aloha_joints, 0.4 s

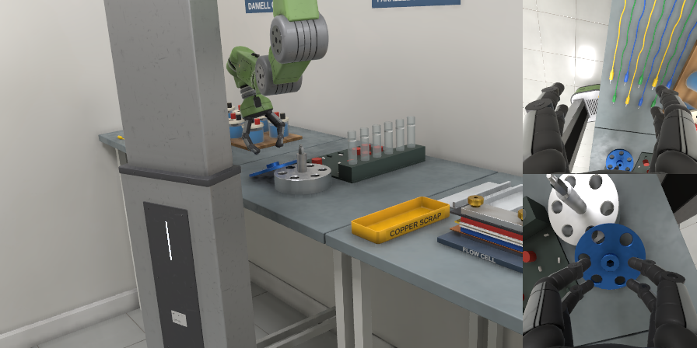R joints -54 -14 60 52 105 155 30, 303 58 92, -8 -33 -94, -72 67 -17, 52, tips 19 -34 147, 18 34 146, -18 34 147, -18 -33 146. L joints 52 -14 76 52 119 149 -125, 339 529 201, 0 0 -100, 98 -21 0, 126, tips 18 74 147, 18 -74 147, -18 -74 147, -18 74 147. Torso joints 843. Base. Camera -1032 -928 508, 76 58 -29, 58 -81 -8
[0.907, -0.252, 1.327, 0.899, 2.076, 2.601, -2.186, 1.00, 0.018, 0.074, 0.147, 0.018, -0.074, 0.147, -0.018, -0.074, 0.147, -0.018, 0.074, 0.147, -0.947, -0.242, 1.045, 0.901, 1.839, 2.714, 0.516, 0.41, 0.019, -0.034, 0.147, 0.018, 0.034, 0.146, -0.018, 0.034, 0.147, -0.018, -0.033, 0.146, 0.843, 0.000, 0.000, 0.000]

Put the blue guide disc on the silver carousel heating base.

[0.908, -0.249, 1.325, 0.896, 2.077, 2.601, -2.187, 1.00, 0.018, 0.074, 0.147, 0.018, -0.074, 0.147, -0.018, -0.074, 0.147, -0.018, 0.074, 0.147, -0.946, -0.227, 0.970, 0.948, 1.881, 2.665, 0.560, 0.42, 0.019, -0.034, 0.147, 0.018, 0.034, 0.146, -0.018, 0.034, 0.147, -0.018, -0.034, 0.146, 0.843, 0.000, 0.000, 0.000]
